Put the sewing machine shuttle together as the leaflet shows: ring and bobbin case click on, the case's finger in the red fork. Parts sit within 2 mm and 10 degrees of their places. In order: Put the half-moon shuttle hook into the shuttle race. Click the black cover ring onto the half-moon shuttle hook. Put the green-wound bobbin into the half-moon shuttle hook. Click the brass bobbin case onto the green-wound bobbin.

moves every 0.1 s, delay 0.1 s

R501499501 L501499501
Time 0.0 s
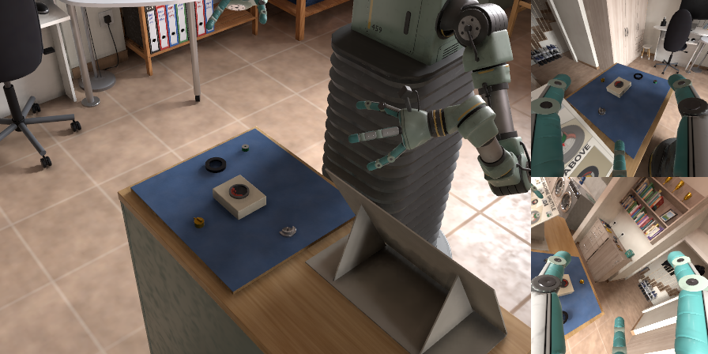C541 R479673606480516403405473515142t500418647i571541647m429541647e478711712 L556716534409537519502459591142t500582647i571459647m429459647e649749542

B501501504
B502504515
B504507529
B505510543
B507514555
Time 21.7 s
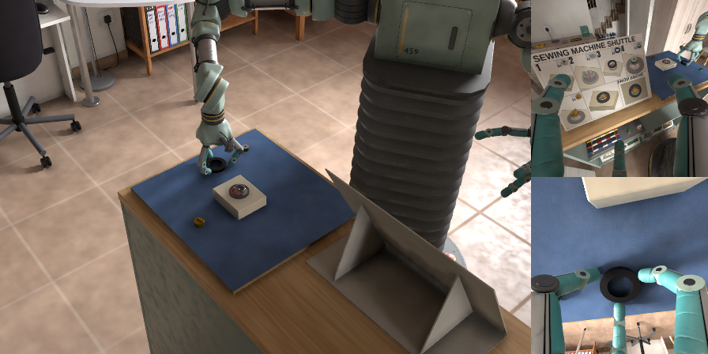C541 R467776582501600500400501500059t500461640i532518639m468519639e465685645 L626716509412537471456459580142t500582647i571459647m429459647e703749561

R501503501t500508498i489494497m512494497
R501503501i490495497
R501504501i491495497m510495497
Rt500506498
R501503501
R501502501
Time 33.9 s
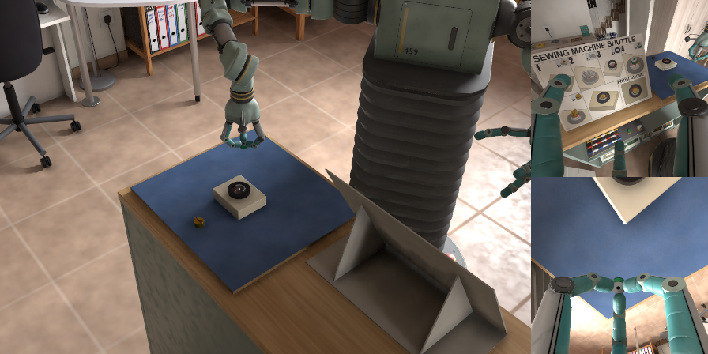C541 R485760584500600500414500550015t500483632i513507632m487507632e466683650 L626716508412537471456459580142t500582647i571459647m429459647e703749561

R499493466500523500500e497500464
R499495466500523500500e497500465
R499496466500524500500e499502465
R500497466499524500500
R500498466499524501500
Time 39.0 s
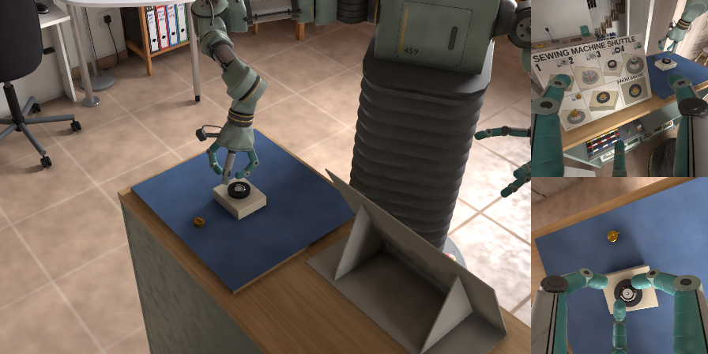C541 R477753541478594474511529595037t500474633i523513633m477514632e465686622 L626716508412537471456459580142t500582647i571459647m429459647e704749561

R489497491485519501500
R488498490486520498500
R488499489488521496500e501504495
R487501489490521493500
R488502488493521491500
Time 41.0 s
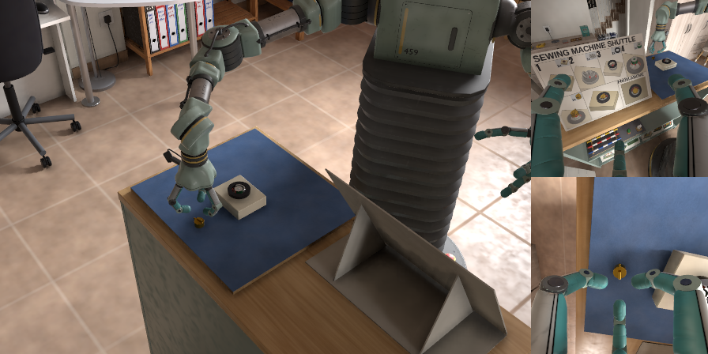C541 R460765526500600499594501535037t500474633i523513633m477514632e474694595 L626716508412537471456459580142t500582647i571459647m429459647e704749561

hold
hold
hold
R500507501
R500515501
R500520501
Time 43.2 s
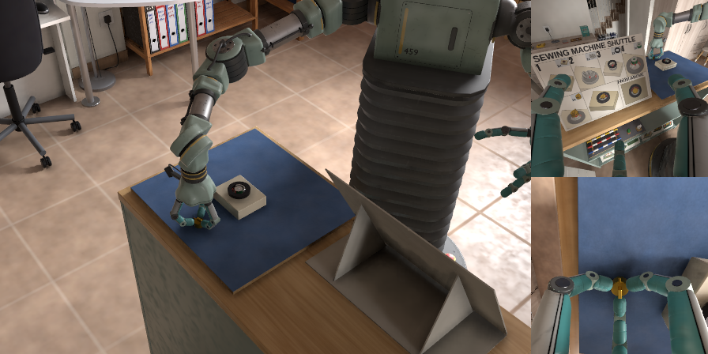C541 R460775526500600500594500534021t500481633i516509633m484510632e477700593 L626716508412537471456459580142t500582647i571459647m429459647e704749561

Rt500500499i499500500m500499500
Rt500501498i496498498m503498498
Ri495497498m505497498
R501498501
R501495501m504498498
R501490501500499500500t500502499
R503480503500498500500
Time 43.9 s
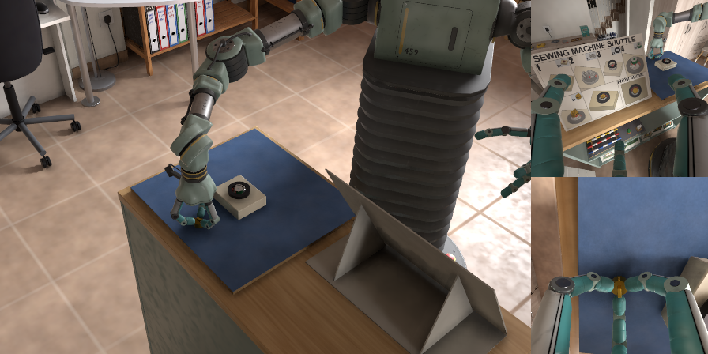C541 R460775526500600500594500534019t500483632i515508633m485508633e477700593 L626716509412537471456459580142t500582647i571459647m429459647e704749561

R507471507500496500500
R516462515500493500500
R525459523500490500500
R535465531500486500500
R540475536500484500500
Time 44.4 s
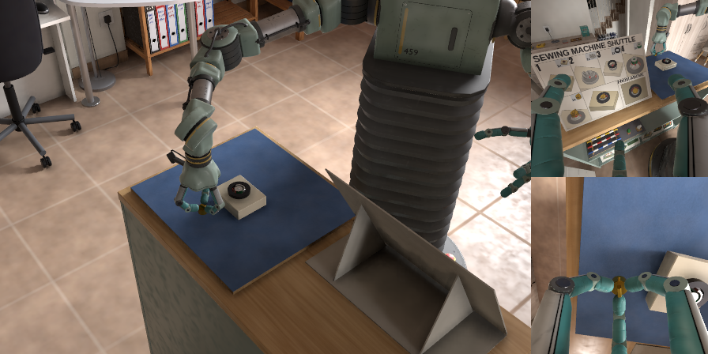C541 R464764529500600500592500540018t500483632i515508633m485508633e472693599 L626716508412537471456459580142t500582647i571459647m429459647e704749561

R541486537501481500500
R539495534501480500500
R533501529501478499500
R526504523501477499500
R518505516500477499500
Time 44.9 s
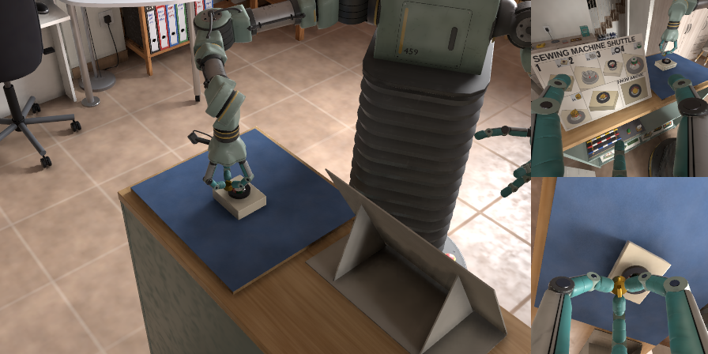C541 R479758542499600500578501562018t500483632i515508633m485508633e468690611 L626716509412537471456459580142t500582647i571459647m429459647e704749561

R512505510500477499500
R507504506500477499500
R503502504500476500500
R501501502500472500500
R501500501500467500500
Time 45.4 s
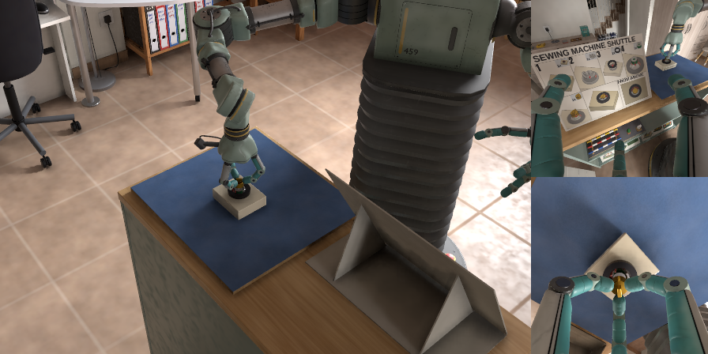C541 R484761547500600500554500584018t500483632i515508633m485508633e467690614 L626716508412537471456459580142t500582647i571459647m429459647e704749561

R501499501500460500500
R501498501500455500500
R501498501500459500500
R501498501500466500500
R501499501500479500500
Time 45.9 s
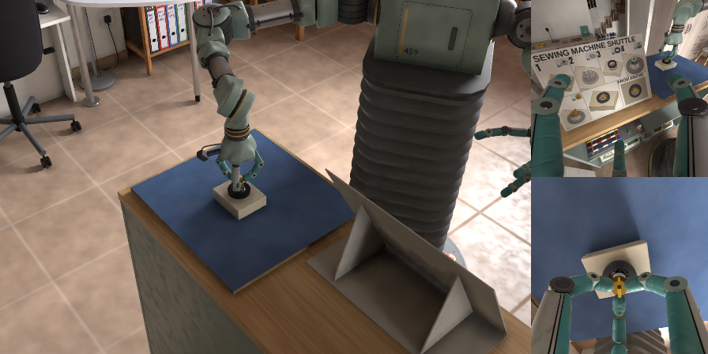C541 R484761547500600500503500600018t500483632i515508633m485508633e467688614 L626716508412537471456459580142t500582647i571459647m429459647e704749561

hold
R500498500499496500500
hold
R500498501
hold
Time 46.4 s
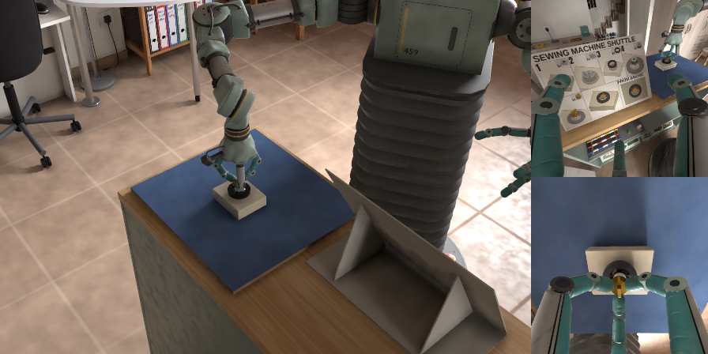C541 R484761547500600500484500599018t500483632i515508633m485508633e467688614 L626716508412537471456459580142t500582647i571459647m429459647e704749561

R500500501502501499500
R498501499505501496500
R497503498507502494500
R497504497509501491500
R499504498508501491500
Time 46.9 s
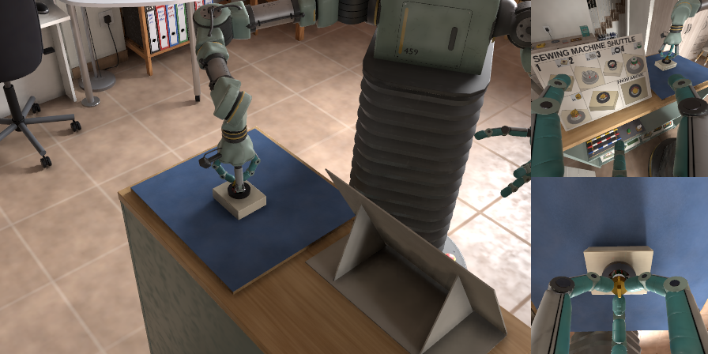C541 R483762547504600504485497599018t500483632i515508633m485508633e467688612 L626716509412537471456459580142t500582647i571459647m429459647e704749561

R500503500
R501503501
R502503503501500499500
R502503503
R502503503500500501500
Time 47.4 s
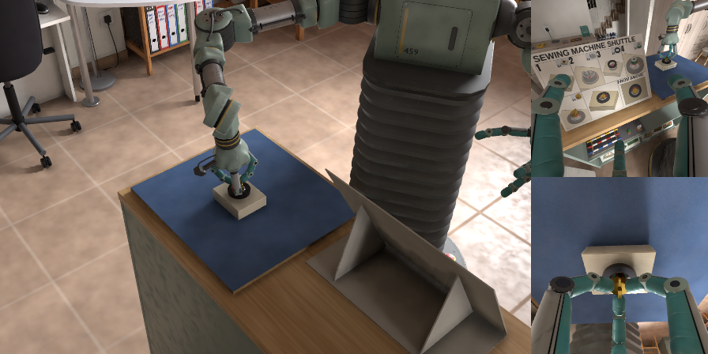C541 R483763546512599511485491599019t500483631i514509632m484509633e468689608 L626716509412537471456459580142t500582647i571459647m429459647e704749561

R502503502499500502500
R501501501497500503500
R501501501495500505500
R502503502492500510500
R503503503491500511500
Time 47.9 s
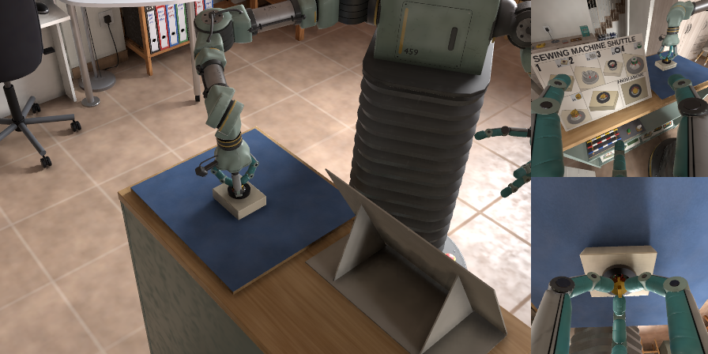C541 R483764546509599509486493599018t500483632i514508633m485509633e468689609 L626716508412537471456459580142t500582647i571459647m429459647e704749561

R503503503493500509500
R502503502
hold
hold
hold
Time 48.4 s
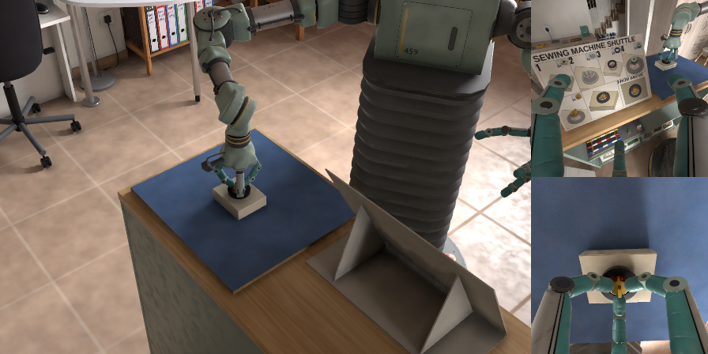C541 R484766547498600501486499599018t500483632i514508633m485509633e467690613 L626716509412537471456459580142t500582647i571459647m429459647e704749561

Ri496497496m504497497
R501500501t500504498i493496495m507496496
R501501501t500506497i491495493m509495494
R501502501i491495494
R501504501
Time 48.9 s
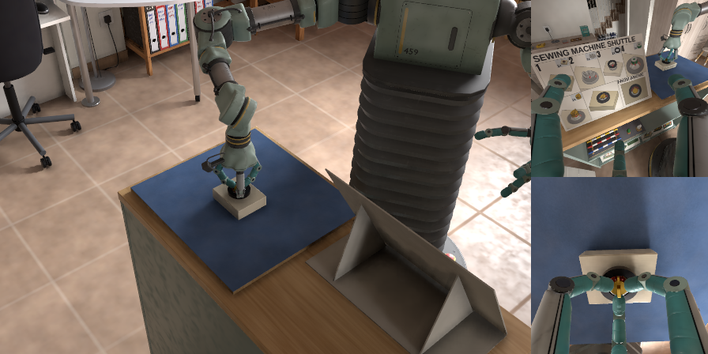C541 R484766547498600500486499599018t500482632i514508632m484508632e467690613 L626716508412537471456459580142t500582647i571459647m429459647e704749561

R501507501
R501509501e501500496
R501510501e501502497
R500499501e500500500
hold
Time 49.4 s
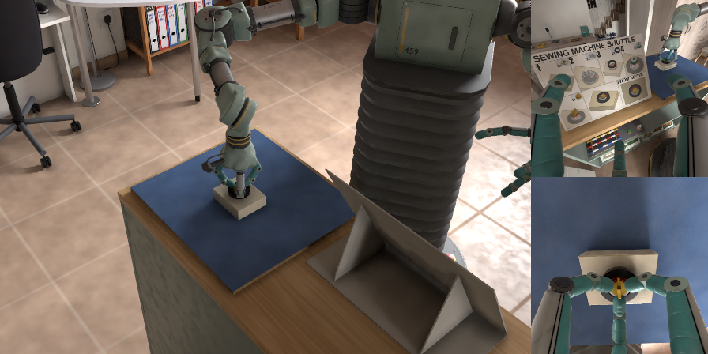C541 R484767547498600500486500599019t500483632i515508632m484509631e467690612 L627716509412536471456459580142t500582647i571459647m429459647e703749561

hold
hold
hold
hold
R501497501
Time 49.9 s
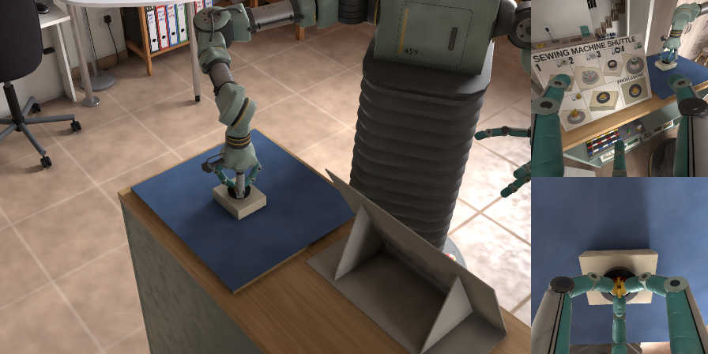C541 R484767547498600500486499599018t500483632i515508632m484509632e467690613 L626716508412537471456459580142t500582647i571459647m429459647e704749561

R501495501
hold
hold
hold
R501497501t500505497i493496496m507496496
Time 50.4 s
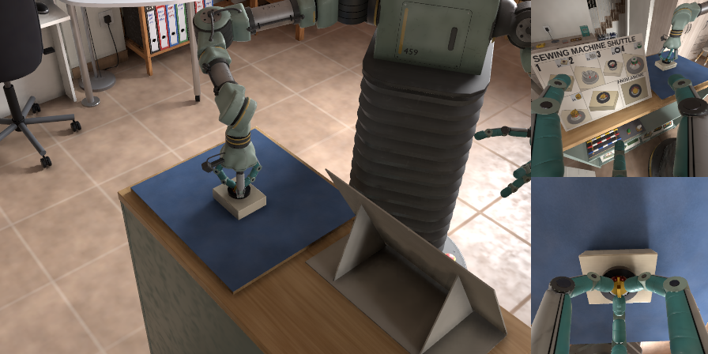C541 R484766547498600501486499599018t500483633i514508633m485508633e467690613 L626716508412537471456459580142t500582647i571459647m429459647e704749561

Rt500502499i498499499m503499499
Rt500499500i501500500m499500500
R501495501t500498500i502501500m498501500
R501486501t500496500i503502500m496502500
R501475501499500500500t500492500i507505500m493504500
R501461501496500503500t500488500i511507500m490506500
R501452502492500506500
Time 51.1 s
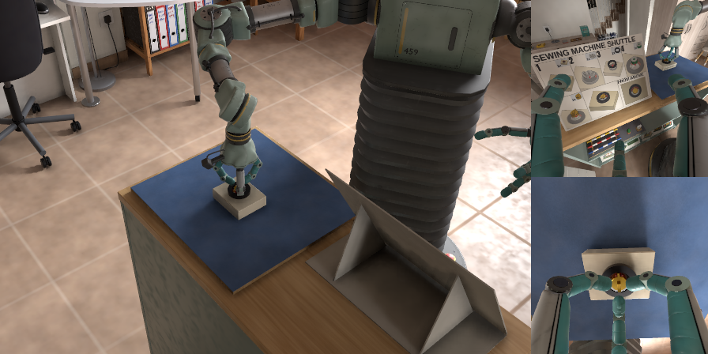C541 R484763547498600500486500599026t500479633i517509633m481510633e467688613 L626716509412537471456459580142t500582647i571459647m429459647e704749561

R502451503487500510500
R502456503485500512500m498502500
R502463503483500514500
R502469503482500514500
R502472503482500515500
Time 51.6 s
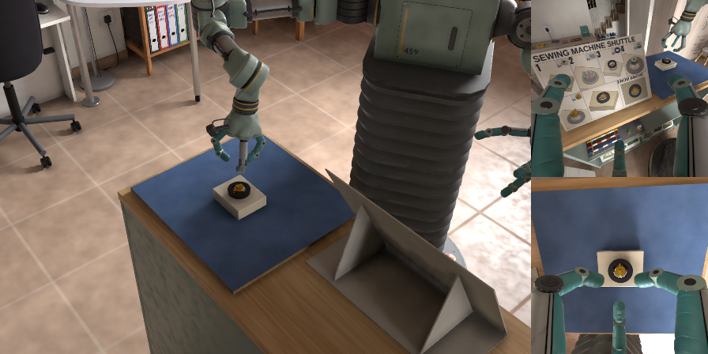C541 R484745547485598484485514598046t500469633i527515633m473515633e465682621 L626716509412537471456459580142t500582647i571459647m429459647e704749561

R502474502482499514500
R502476502483499513500
R502478502485500511500
R502480502488500509500
R502483501492500507500
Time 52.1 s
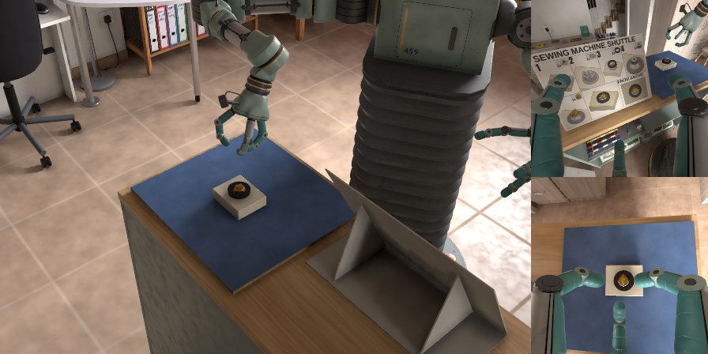C541 R483735547468586461480534592046t500469633i527515633m473515633e464681629 L626716509412537471456459580142t500582647i571459647m429459647e704749561

R501488501495500504500
hold
hold
R501498501
hold
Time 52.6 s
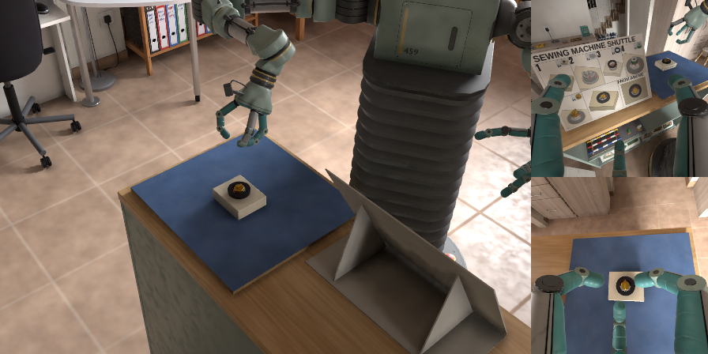C541 R484731547463581455478540589046t500469633i527515633m473515633e464680630 L626716508412537471456459580142t500582647i571459647m429459647e703749561

hold
hold
hold
hold
hold
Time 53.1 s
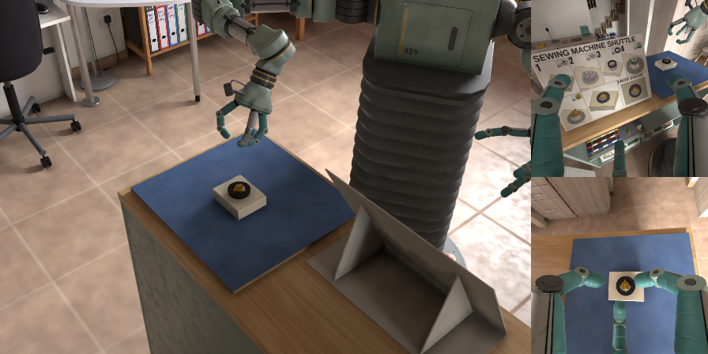C541 R484731547463581455478540589046t500469633i527515633m473515633e464680630 L626716508412537471456459580142t500582647i571459647m429459647e704749561

hold
hold
hold
hold
hold
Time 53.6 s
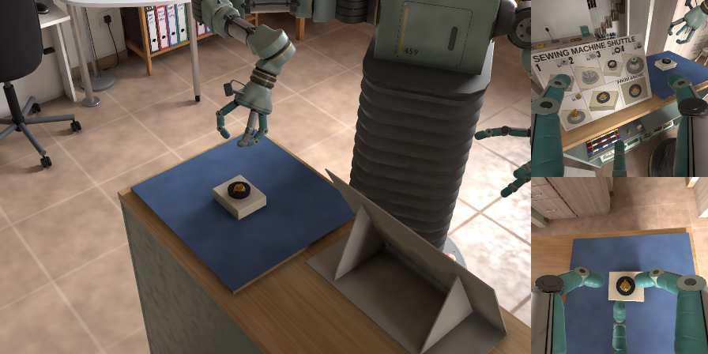C541 R484731547463581455478540589046t500469633i527515633m473515633e464680630 L626716508412537471456459580142t500582647i571459647m429459647e704749561

done
